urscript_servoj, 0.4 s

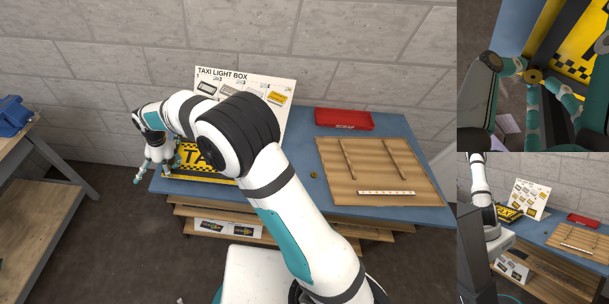R joints -52 43 83 1 54 167, 439 493 92, -1 0 -100, -43 -90 0, 34, tips 0 -25 147, 111 -36 131, 15 20 146, -15 20 146, -113 -37 129. Torso joints 718. Base. Head 8 53. Camera 15 200 796, 59 8 -80, 14 -99 0
servoj([-0.9107, 0.7580, 1.4505, 0.0105, 0.9344, 2.9223])
rq_move(200)
set_thumb([0.000, -0.025, 0.147])
set_index([0.111, -0.036, 0.131])
set_middle([0.015, 0.020, 0.146])
set_ring([-0.015, 0.020, 0.146])
set_little([-0.113, -0.037, 0.129])
set_torso([0.718])
set_base([0.000, 0.000, 0.0000])
set_head([0.1395, 0.9263])

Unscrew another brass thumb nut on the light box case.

servoj([-0.9105, 0.7665, 1.4509, 0.0101, 0.9250, 2.9217])
rq_move(201)
set_thumb([0.000, -0.024, 0.147])
set_index([0.113, -0.037, 0.129])
set_ring([-0.015, 0.021, 0.146])
set_base([0.000, 0.000, -0.0002])
set_head([0.1379, 0.9261])
